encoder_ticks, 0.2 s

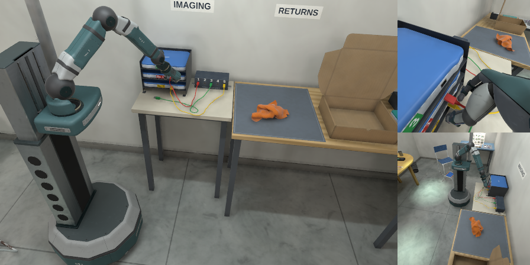R joints -51 42 98 8 61, 431 512 906, -30 47 -83, 95 5 -31, 22, tips 20 6 124, 20 46 118, 5 40 64. Torso joints 648. Base. Camera 738 -952 1740, -7 77 -64, 99 11 2
1471,2531,3164,2135,2745,22,20,6,124,20,46,118,5,40,64,648,0,0,2048

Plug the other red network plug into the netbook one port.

1473,2533,3163,2134,2745,24,21,5,124,22,49,121,6,41,64,648,0,0,2049
